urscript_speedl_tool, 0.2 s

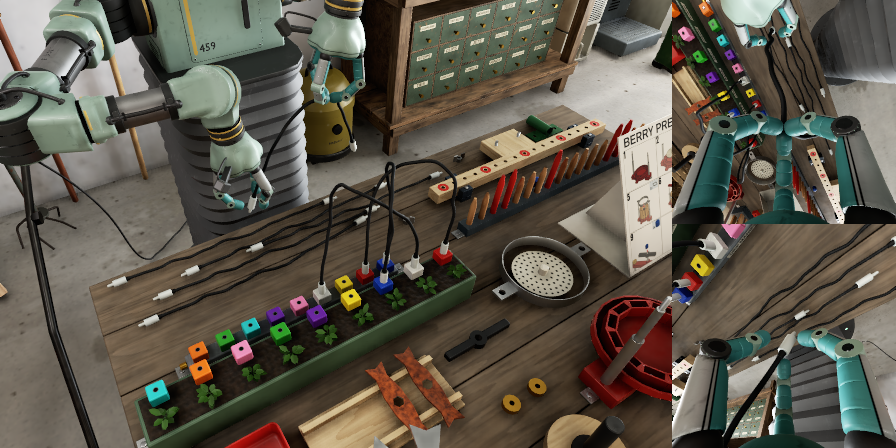R -162 622 710, 14 99 6, -80 8 59, 37, tips 0 -26 147, 23 13 146, -23 13 146. L -17 449 772, -18 98 -11, -58 -2 81, 4, tips 0 9 133, 9 -5 133, -9 -5 133. Base. Camera 802, 0 70 72, 100 0 0

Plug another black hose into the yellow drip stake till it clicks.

speedl(in_tool([0.000, 0.000, 0.000, 0.00, 0.00, 0.00]), a=5) # right
rq_move(189) # right
set_thumb([0.000, 0.000, 0.000]) # right
set_index([0.000, 0.000, 0.000]) # right
set_middle([0.000, 0.000, 0.000]) # right
speedl(in_tool([0.000, 0.000, 0.000, 0.00, 0.00, 0.00]), a=5) # left
rq_move(255) # left
set_thumb([0.000, 0.000, 0.000]) # left
set_index([0.000, 0.000, 0.000]) # left
set_middle([0.000, 0.000, 0.000]) # left
set_base([0.000, 0.000, 0.00])
